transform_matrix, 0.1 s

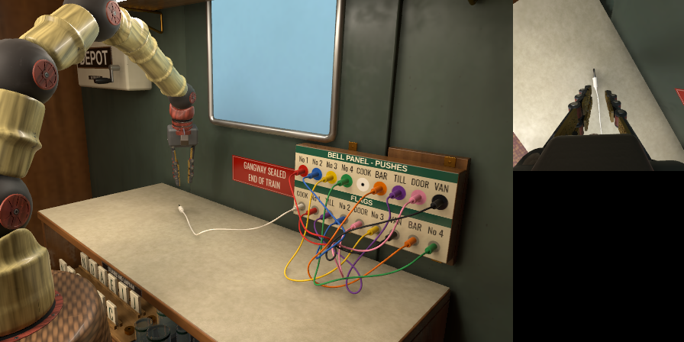R 501 542 130, 4 20 -98, 99 -16 1, 28. Base. Camera 156 -710 486, 43 87 -25, 90 -44 1
matrix: 0.158 0.987 0.041 0.501 0.966 -0.163 0.202 0.542 0.206 0.007 -0.979 0.130; gripper: 0.028
base: 0.000 0.000 0.000

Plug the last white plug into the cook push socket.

matrix: 0.132 0.991 0.029 0.495 0.967 -0.135 0.214 0.560 0.216 -0.001 -0.976 0.100
